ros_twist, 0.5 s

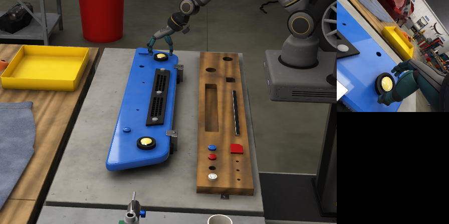R 582 -84 56, 0 0 -100, 100 -1 0, 63, tips 13 1 105, 18 77 105, 3 77 105. Base. Camera 453 1943 969, 4 -86 -50, -100 -6 2

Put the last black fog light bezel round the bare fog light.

twist: {linear: {x: -0.001, y: 0.001, z: 0.000}, angular: {x: 0.00, y: 0.00, z: 0.00}}
gripper: {position: 0.051}
thumb: {thumb_x: 0.000, thumb_y: 0.016, thumb_z: 0.000}
index: {index_x: 0.000, index_y: -0.018, index_z: 0.000}
middle: {middle_x: 0.000, middle_y: -0.016, middle_z: 0.000}
cmd_vel: {linear: {x: 0.000, y: 0.000}, angular: {z: 0.000}}
